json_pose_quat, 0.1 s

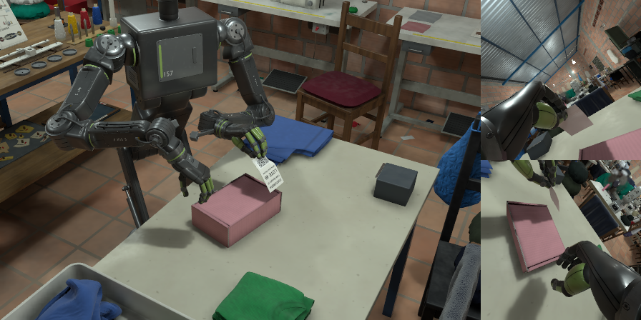R 497 -153 158, -7 -9 -99, 56 82 -11, 30, tips 15 24 125, 21 69 125, 4 70 125, -12 70 122, -27 72 109. L 474 75 206, 78 24 -57, -53 -23 -82, 0, tips 15 -41 124, 20 -51 125, 4 -52 125, -12 -48 120, -27 -49 109. Base. Camera 1605 -667 1059, -72 43 -54, 50 86 2
{"right": {"position": [0.497, -0.153, 0.158], "rotation": [0.018, -0.296, -0.954, 0.053], "gripper": 0.030, "thumb": [0.015, 0.024, 0.125], "index": [0.021, 0.069, 0.125], "middle": [0.004, 0.070, 0.125], "ring": [-0.012, 0.070, 0.122], "little": [-0.027, 0.072, 0.109]}, "left": {"position": [0.474, 0.075, 0.206], "rotation": [0.363, -0.731, 0.503, -0.286], "gripper": 0.000, "thumb": [0.015, -0.041, 0.124], "index": [0.020, -0.051, 0.125], "middle": [0.004, -0.052, 0.125], "ring": [-0.012, -0.048, 0.120], "little": [-0.027, -0.049, 0.109]}, "base": [0.000, 0.000, 0.000]}

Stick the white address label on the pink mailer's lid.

{"right": {"position": [0.504, -0.140, 0.157], "rotation": [0.020, -0.254, -0.965, 0.059], "ring": [-0.013, 0.070, 0.122]}, "left": {"position": [0.463, 0.025, 0.204], "rotation": [0.355, -0.723, 0.514, -0.294], "thumb": [0.015, -0.053, 0.119], "index": [0.020, -0.042, 0.122], "middle": [0.005, -0.047, 0.123], "little": [-0.027, -0.050, 0.109]}}
